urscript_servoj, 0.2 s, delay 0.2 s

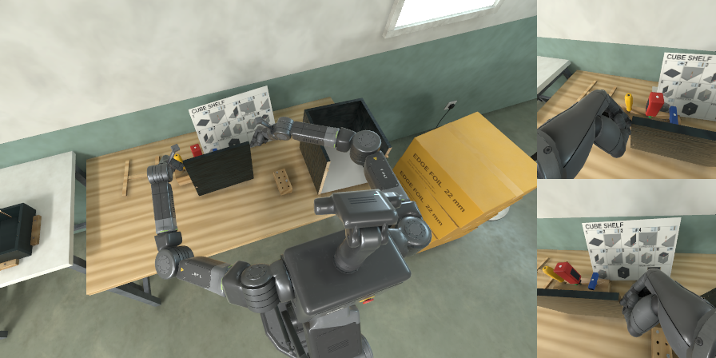R joints 90 10 -97 62 78 -45 85, 632 80 1035, -7 61 -79, 96 -17 -22, 0, tips 21 44 80, 17 49 125, 6 43 74, -10 40 66, -22 39 60. L joints 51 48 -28 75 56 -67 51, 623 393 1036, 21 -50 -84, -85 -52 10, 0, tips 21 -44 80, 17 -49 125, 6 -43 74, -10 -40 66, -22 -39 60. Torso joints 361. Base. Camera -127 236 2033, 49 -15 -86, -31 -95 -2
servoj([1.5663, 0.1753, -1.6873, 1.0857, 1.3672, -0.7840, 1.4774]) # right
rq_move(255) # right
set_thumb([0.021, 0.044, 0.080]) # right
set_index([0.017, 0.049, 0.125]) # right
set_middle([0.006, 0.043, 0.074]) # right
set_ring([-0.010, 0.040, 0.066]) # right
set_little([-0.022, 0.039, 0.060]) # right
servoj([0.8907, 0.8451, -0.4894, 1.3168, 0.9807, -1.1693, 0.8918]) # left
rq_move(255) # left
set_thumb([0.021, -0.044, 0.080]) # left
set_index([0.017, -0.049, 0.125]) # left
set_middle([0.006, -0.043, 0.074]) # left
set_ring([-0.010, -0.040, 0.066]) # left
set_little([-0.022, -0.039, 0.060]) # left
set_torso([0.361])
set_base([0.000, 0.000, 0.0000])

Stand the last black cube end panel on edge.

servoj([1.5601, 0.2102, -1.6794, 1.1185, 1.3708, -0.7779, 1.4621]) # right
set_thumb([0.021, 0.044, 0.081]) # right
set_index([0.017, 0.046, 0.124]) # right
set_ring([-0.010, 0.040, 0.067]) # right
set_little([-0.022, 0.039, 0.059]) # right
servoj([0.8886, 0.8522, -0.4780, 1.2910, 1.0143, -1.1604, 0.8494]) # left
set_index([0.019, -0.036, 0.120]) # left
set_ring([-0.010, -0.041, 0.066]) # left
